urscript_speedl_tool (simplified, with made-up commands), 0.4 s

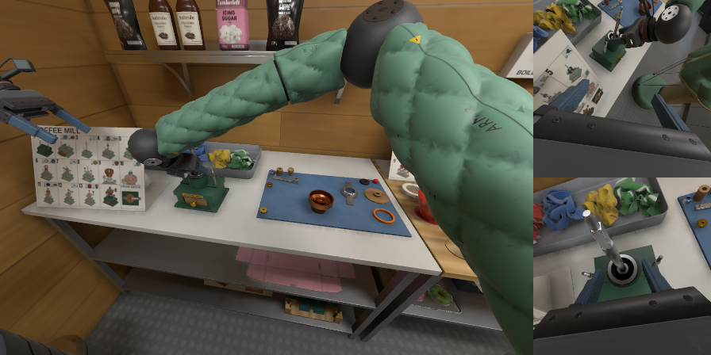R -254 343 529, 12 74 66, 98 0 -17, 67. L -521 176 451, 69 72 4, 21 -16 -96, 110. Camera 487, 0 58 82, 100 -1 0

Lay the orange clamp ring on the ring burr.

right: speedl(in_tool([0.053, 0.020, -0.159, -0.02, 0.00, 0.01]), a=5)
right: rq_move(100)
left: speedl(in_tool([0.000, 0.001, 0.000, 0.00, 0.00, 0.00]), a=5)
left: rq_move(0)
